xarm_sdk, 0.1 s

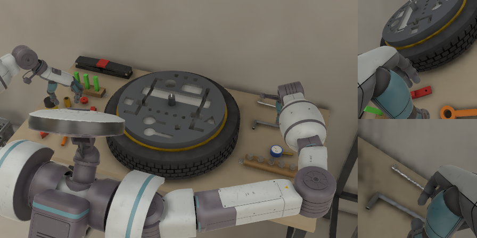R 862 -496 113, -2 0 -100, 100 -1 -2, 17, tips 24 31 134, 26 82 135, 8 54 93. L 619 366 163, 0 0 -100, -54 84 1, 59, tips 21 -18 153, 30 -98 155, 6 -98 154. Base. Camera -501 -511 1359, 68 23 -70, 32 -95 0
right.set_servo_cartesian([861.7, -495.6, 113.0, -179.1, -0.1, 89.2])
right.set_gripper_position(120)
right.move_thumb(24.0, 30.9, 133.6)
right.move_index(26.0, 82.3, 135.3)
right.move_middle(8.1, 54.0, 93.4)
left.set_servo_cartesian([618.6, 365.8, 163.2, 179.7, -0.1, -147.4])
left.set_gripper_position(423)
left.move_thumb(21.3, -18.3, 153.1)
left.move_index(29.7, -97.6, 154.7)
left.move_middle(6.0, -98.2, 154.3)
base.move(0.0, 0.0, 0.0)

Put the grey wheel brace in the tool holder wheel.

right.set_servo_cartesian([897.7, -497.8, 73.3, -180.1, 0.3, 85.9])
right.set_gripper_position(100)
right.move_thumb(24.0, 32.7, 133.6)
right.move_index(25.9, 81.1, 135.3)
right.move_middle(8.1, 54.0, 93.8)
left.set_servo_cartesian([605.1, 367.7, 124.3, 179.8, -0.3, -157.2])
left.set_gripper_position(264)
left.move_thumb(21.8, -29.5, 151.6)
left.move_index(29.7, -90.7, 153.7)
left.move_middle(6.0, -94.5, 153.6)
base.move(0.0, 0.1, 0.0)
